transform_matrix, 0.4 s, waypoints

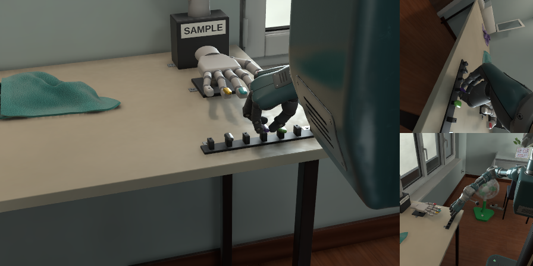R 507 22 39, 47 4 -88, 4 100 7, 4, tips 18 31 124, 20 54 126, 5 46 118, -9 33 67, -20 34 60. Base. Camera -444 301 534, 88 -15 -46, -17 -98 -2
matrix: -0.879 0.038 0.475 0.507 0.066 0.997 0.042 0.022 -0.472 0.069 -0.879 0.039; gripper: 0.004; thumb: 0.018 0.031 0.124; index: 0.020 0.054 0.126; middle: 0.005 0.046 0.118; ring: -0.009 0.033 0.067; little: -0.020 0.034 0.060
base: 0.000 0.000 0.000

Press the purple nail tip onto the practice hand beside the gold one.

matrix: -0.896 0.041 0.443 0.513 0.067 0.997 0.043 0.026 -0.440 0.068 -0.896 0.066; gripper: 0.000; thumb: 0.018 0.035 0.123; index: 0.020 0.051 0.124; little: -0.019 0.035 0.061
